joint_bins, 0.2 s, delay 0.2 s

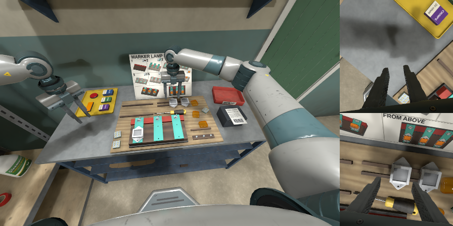R joints 86 20 -85 78 86 -93 58, 691 -85 90, -1 1 -100, 0 -100 -1, 71. L joints 116 62 -117 117 -81 81 -77, 518 368 148, 0 0 -100, 78 -62 0, 33. Torso joints 633. Base. Camera 133 -7 575, 65 -7 -76, -11 -99 0

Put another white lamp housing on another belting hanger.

127 128 128 127 127 129 128 141 128 128 128 128 128 128 128 66 128 128 128 128
